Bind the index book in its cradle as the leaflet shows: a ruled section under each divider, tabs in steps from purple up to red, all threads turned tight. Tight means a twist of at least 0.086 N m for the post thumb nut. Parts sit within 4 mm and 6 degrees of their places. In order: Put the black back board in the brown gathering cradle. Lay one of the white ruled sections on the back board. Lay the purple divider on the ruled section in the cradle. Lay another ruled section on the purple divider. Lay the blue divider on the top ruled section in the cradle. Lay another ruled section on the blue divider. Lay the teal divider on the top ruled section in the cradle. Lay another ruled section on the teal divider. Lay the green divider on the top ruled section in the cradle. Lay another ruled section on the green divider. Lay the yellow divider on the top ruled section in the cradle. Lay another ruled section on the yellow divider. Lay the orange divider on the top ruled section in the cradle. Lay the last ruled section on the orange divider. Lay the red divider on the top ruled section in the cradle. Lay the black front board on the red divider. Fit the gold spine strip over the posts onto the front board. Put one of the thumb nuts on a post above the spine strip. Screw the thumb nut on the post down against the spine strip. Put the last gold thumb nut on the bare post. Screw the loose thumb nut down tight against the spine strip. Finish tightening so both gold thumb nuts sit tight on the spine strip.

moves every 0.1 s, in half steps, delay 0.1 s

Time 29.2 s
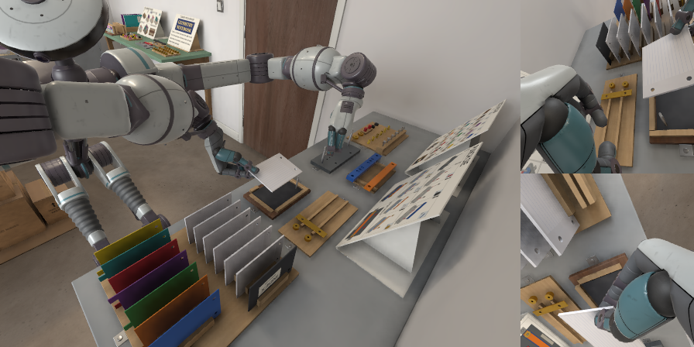C538 R500614403595521478482597517000t525548653i525566655m509556579e423534318 L562604421500600500530500595012t524465633i526419635m508446593e503572527

Rt505521492
hold
hold
R498502501496500501500
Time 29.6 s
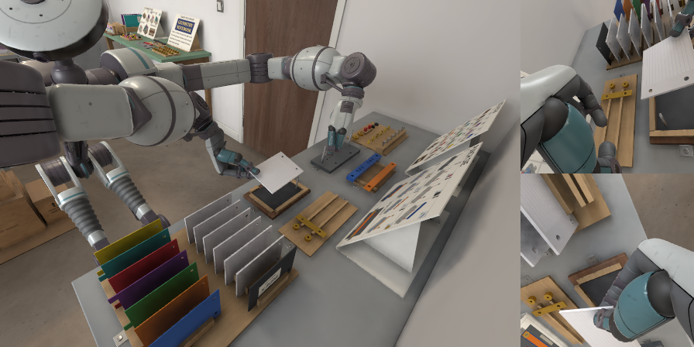C538 R501614404595521478482597517000t526548653i525566655m509556579e423534318 L562604421500600500530500595012t524465633i526419635m508446593e503572527

R498504501490500500500e512512511
R498506504483500497500e522528514
R498510504479500498500e528536519
R497512507476498497500t503521492e531540522 L500500500
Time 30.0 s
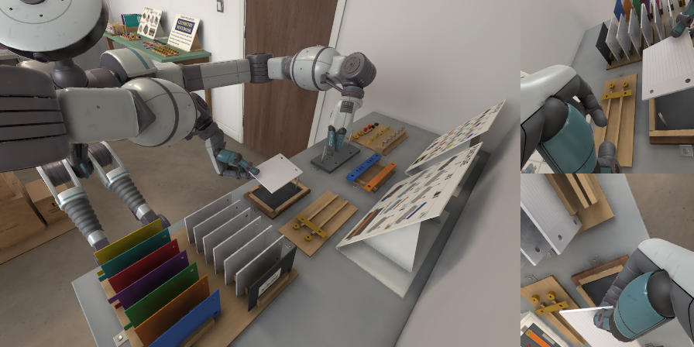C538 R500615404595518476483598508000t526548653i525566655m509556579e427538320 L562604421500600500530500595012t524465633i526419635m508446593e503572527

R497512507475500496500e532542524
R499512508476500497500e530540525
R501510509479500498500e527542525
R506508513486500498500e523540518
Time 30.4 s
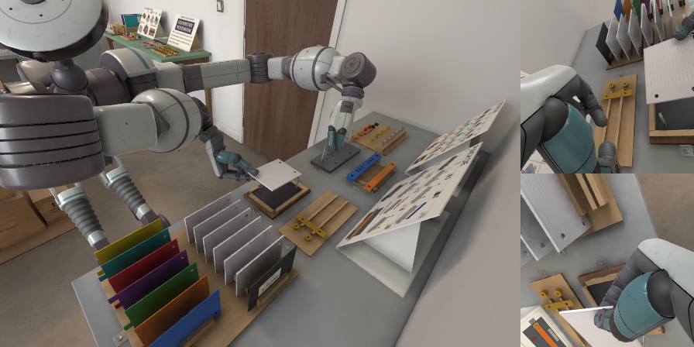C538 R500617405596513475484598492000t525548653i525566655m509556579e432545324 L562604421500600500530500595012t524465633i526419635m508446593e503573527

R513508515492500499500e522536517
R517504517e516532516
R514504517t502520492e512532511
R511500512e509532506
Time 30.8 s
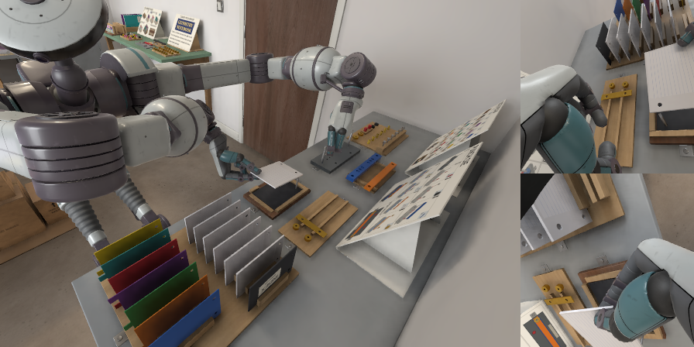C538 R503619409596511474485598485000t525548653i525566655m509556579e437554328 L562604421500600500530500595012t524465633i526419635m508446593e503572527

R506502508e507532503
R505502504e504520502
R503498500
Rt502520492i504480491
